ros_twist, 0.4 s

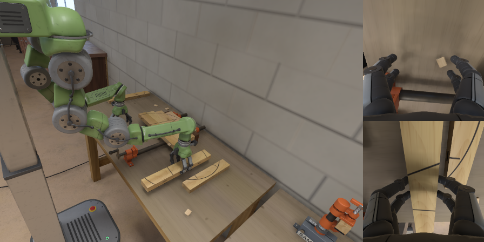R 484 -330 70, 0 0 -100, -1 -100 0, 53, tips 18 -34 146, 18 34 146, -18 34 146, -18 -34 146. L 410 201 44, 0 0 -100, 99 10 0, 111, tips 18 64 147, 18 -63 147, -18 -64 147, -18 64 147. Base. Camera -70 -861 807, 60 61 -52, 76 -64 13

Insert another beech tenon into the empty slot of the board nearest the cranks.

right_twist: {linear: {x: 0.000, y: 0.000, z: 0.000}, angular: {x: 0.00, y: 0.00, z: 0.00}}
right_gripper: {position: 0.038}
right_thumb: {thumb_x: 0.000, thumb_y: 0.000, thumb_z: 0.000}
right_index: {index_x: 0.000, index_y: 0.000, index_z: 0.000}
right_middle: {middle_x: 0.000, middle_y: 0.000, middle_z: 0.000}
right_ring: {ring_x: 0.000, ring_y: 0.000, ring_z: 0.000}
left_twist: {linear: {x: 0.031, y: 0.019, z: -0.006}, angular: {x: 0.01, y: -0.01, z: 0.43}}
left_gripper: {position: 0.085}
left_thumb: {thumb_x: 0.000, thumb_y: -0.021, thumb_z: -0.001}
left_index: {index_x: 0.000, index_y: 0.039, index_z: -0.001}
left_middle: {middle_x: 0.000, middle_y: 0.040, middle_z: -0.001}
left_ring: {ring_x: 0.000, ring_y: -0.040, ring_z: -0.001}
cmd_vel: {linear: {x: 0.000, y: 0.000}, angular: {z: 0.000}}
